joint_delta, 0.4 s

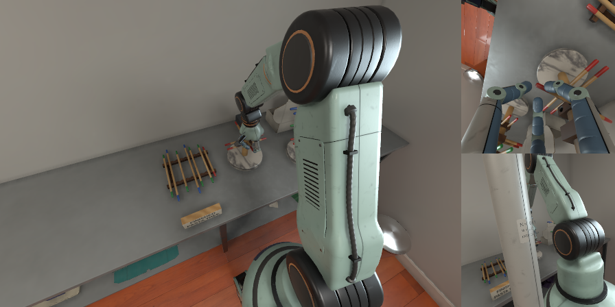R joints 7 25 107 -13 43 3, 471 -101 204, 0 -17 -99, 100 -1 1, 25, tips 0 -20 147, 18 10 147, -18 10 146. Torso joints 319. Base. Head -22 50. Camera 39 181 766, 59 -24 -77, -38 -93 0

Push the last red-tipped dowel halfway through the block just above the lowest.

R500500500500500500617t500440500i553531500m446531500 B500500500
